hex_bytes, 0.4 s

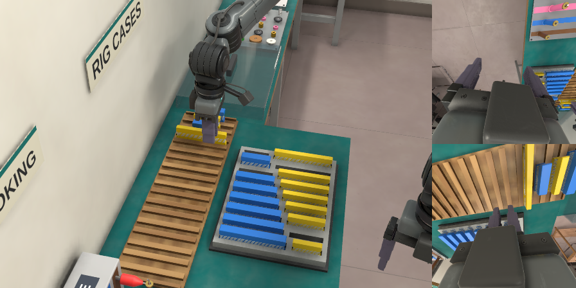R -7 865 1050, 0 100 0, 22 0 97, 18. L 320 725 546, 0 100 0, -88 0 48, 94. Base. Camera 953, 1 65 76, 100 -1 0

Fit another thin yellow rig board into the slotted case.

9B3AC18E8800800800CE8800800800800800800000800800800
